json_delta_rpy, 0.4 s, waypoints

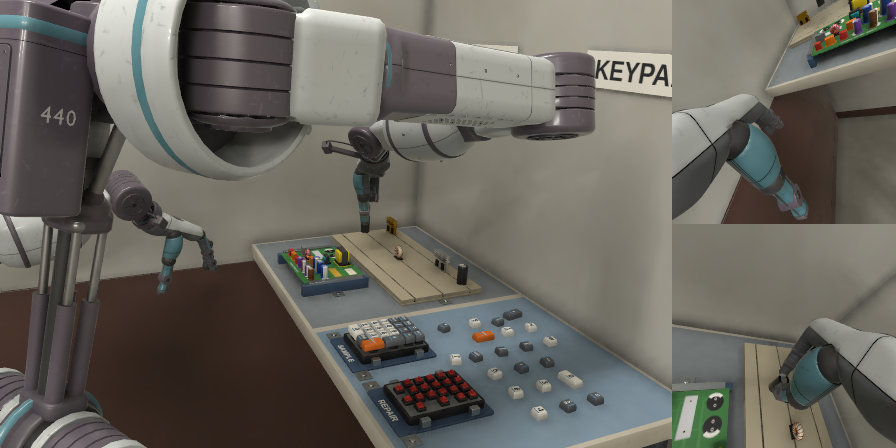R 740 55 107, 2 2 -100, 91 42 2, 5, tips 21 40 153, 24 75 155, 9 54 80. L 425 338 -13, 5 2 -100, -100 2 -5, 119, tips 21 14 152, 30 -130 154, 6 -130 154. Base. Camera -409 -621 528, 79 52 -32, 56 -83 2

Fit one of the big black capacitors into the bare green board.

{"right": {"position": {"x": -72.7, "y": 43.4, "z": -13.3}, "rotation": {"roll": 0.0, "pitch": 0.0, "yaw": 0.5}, "grip": 0.00, "thumb": {"thumb_x": 0.9, "thumb_y": 9.4, "thumb_z": -2.3}, "index": {"index_x": 1.0, "index_y": -10.2, "index_z": -3.3}, "middle": {"middle_x": 0.0, "middle_y": 2.0, "middle_z": -0.6}}, "left": {"position": {"x": 0.0, "y": 0.1, "z": 0.0}, "index": {"index_x": 0.0, "index_y": 0.1, "index_z": 0.0}, "middle": {"middle_x": 0.0, "middle_y": 0.1, "middle_z": 0.0}}}
